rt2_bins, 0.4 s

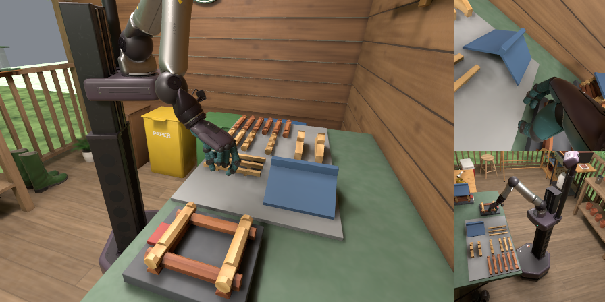R 343 -429 116, 3 -1 -100, 91 -41 3, 32, tips 15 23 124, 24 70 126, 6 70 125, -10 40 66, -21 39 59. Base. Camera 305 -966 438, 9 89 -45, 100 -9 2

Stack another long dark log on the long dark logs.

0 172 191 127 128 131 129 172 128 128 128 128 128 128 128 128 128 128 128 128 128 128 128 128 128 128
